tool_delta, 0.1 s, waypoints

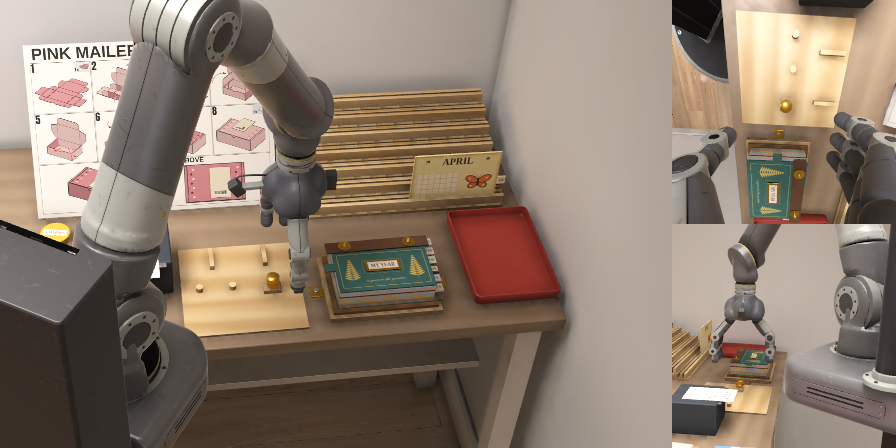R 7 1258 1300, 0 100 0, -17 0 99, 127, tips 0 -76 176, 30 74 178, 0 74 178, -30 74 178. Base. Camera 1363, 4 68 73, 100 -6 0

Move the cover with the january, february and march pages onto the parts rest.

R470500500500500499501t500500500i500500500m500500500r500500500 B499500500
